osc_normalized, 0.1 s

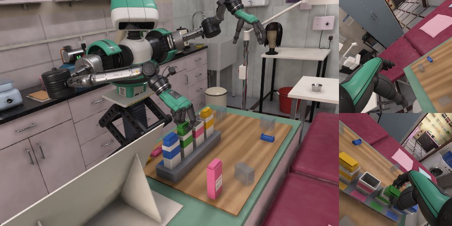R 543 -294 153, 3 0 -100, 100 4 3, 21, tips 15 30 124, 24 66 125, 6 65 125, -10 43 56, -22 41 51. L 584 168 365, 1 -1 -100, -100 0 -1, 96, tips 15 12 123, 21 -106 124, 4 -106 125, -13 -107 122, -28 -104 102. Base. Camera 997 -918 546, -58 71 -40, 79 60 -9

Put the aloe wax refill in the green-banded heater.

[0.000, -0.001, -0.015, 0.000, 0.000, 0.000, 0.88, 0.000, 0.000, 0.000, 0.000, 0.000, 0.000, 0.000, 0.000, 0.000, 0.000, 0.000, 0.000, 0.000, 0.000, 0.000, 0.000, 0.000, 0.000, 0.000, 0.000, 0.000, -1.00, 0.000, 0.000, 0.000, 0.000, 0.000, 0.000, 0.000, 0.000, 0.000, 0.000, 0.000, 0.000, 0.000, 0.000, 0.000, 0.000, 0.000, 0.000]
